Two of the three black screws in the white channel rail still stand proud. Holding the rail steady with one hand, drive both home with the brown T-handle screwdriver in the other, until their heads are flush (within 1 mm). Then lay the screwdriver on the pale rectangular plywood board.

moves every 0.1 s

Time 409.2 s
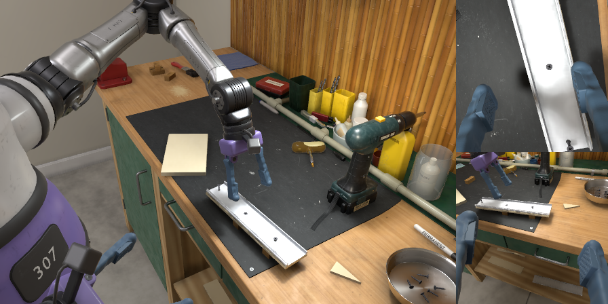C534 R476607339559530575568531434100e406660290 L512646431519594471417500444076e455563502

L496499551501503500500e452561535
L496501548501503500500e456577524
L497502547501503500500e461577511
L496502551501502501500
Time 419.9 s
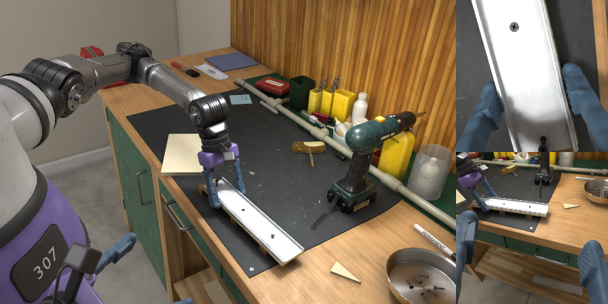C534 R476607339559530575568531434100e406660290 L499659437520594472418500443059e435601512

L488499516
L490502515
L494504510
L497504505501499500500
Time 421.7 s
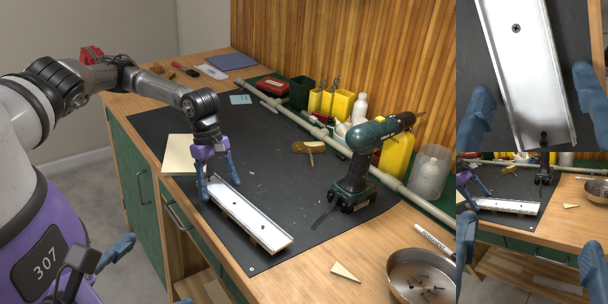C534 R476607339559530575568531434100e406660290 L495657443520594472419500442078e424610512

L503475503500499500500
L508473508501495500500
L516476516502490501500
L525483525502486502500
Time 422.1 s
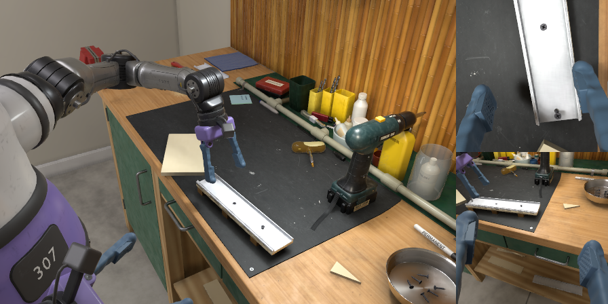C534 R476607339559530575568531434100e406660290 L500646449522594476425501434078e426608512

L532490533503483502500
L535494537503480501500
L536495538503479500500e513478502
L536495538503479500500
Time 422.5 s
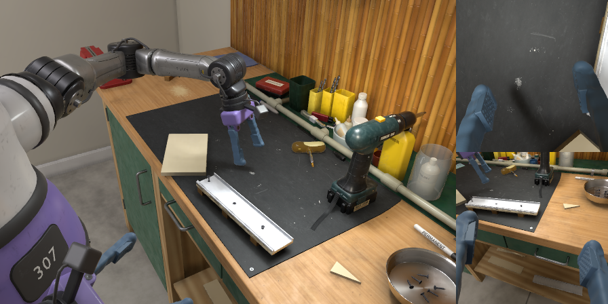C534 R476607340559530575568531434100e406660290 L516643465526596487448502414078e432600513

L536495538503479499500
L537495538503479498500
L537495539503479498500
L536496538503480497500
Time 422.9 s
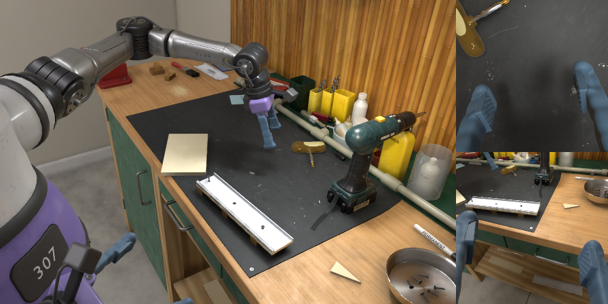C534 R476607340559530575568531434100e406660290 L532641482530595500478506403078e440585512

L536499536502481497500
L536504532502485497500e527467485
L535509527501490498500
L529512519501494498500
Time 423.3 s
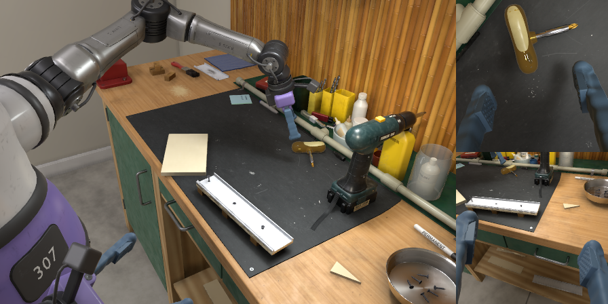C534 R476607339559530575568531434100e406660290 L547643495532595507498508400078e452570505

L521511511
L511508505
L504504502
hold
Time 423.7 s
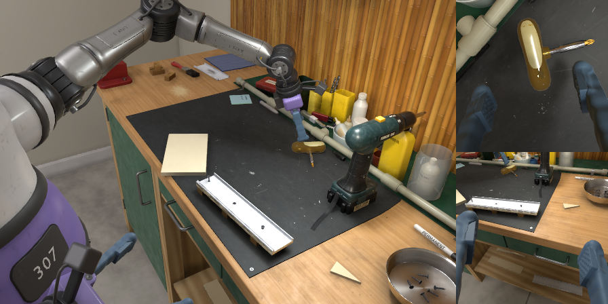C534 R476607339559530575568531434100e406660290 L552646497533594508499509400078e458568501

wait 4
L499501500
hold
hold
hold
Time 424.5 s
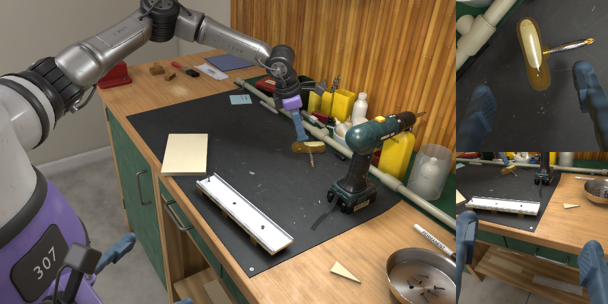C534 R476607339559530575568531434100e406660290 L551646497533594509499509400078e458568502

L501506501500500500472
L501514501
L501522501499500501500
L501528500
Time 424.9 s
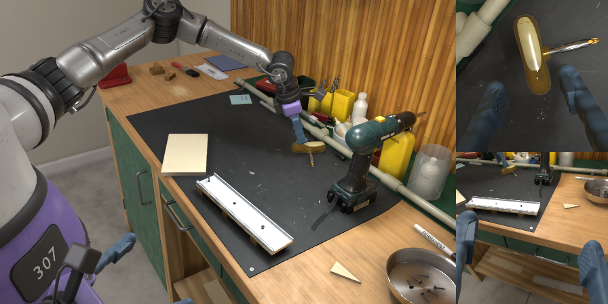C534 R476607339559530575568531434100e406660290 L552652497532594508499509400050e460569500

L501527500e513501491
L500522500
L500514500
L499508500
